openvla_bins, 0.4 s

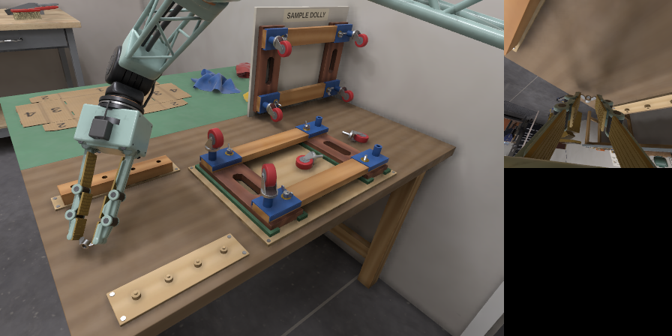R -314 119 606, -16 97 -21, 99 14 -9, 37. Base. Camera 1297, 7 -84 -54

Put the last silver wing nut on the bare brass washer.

186 94 149 165 150 133 38 128 128 128
